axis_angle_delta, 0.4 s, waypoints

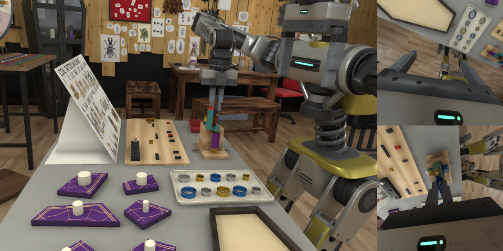R 304 -148 152, 0 0 -100, -98 19 0, 12. L 328 252 319, 0 0 -100, 0 -100 0, 110. Base. Camera 728 706 383, -35 -89 -30, -94 35 7

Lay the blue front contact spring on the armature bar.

right position: 0.0 0.0 -0.1; rotation: -0.39 -0.54 0.74 0.6; gripper: 2.7
left position: 0.0 0.0 0.0
base: 0.0 0.0 0.0
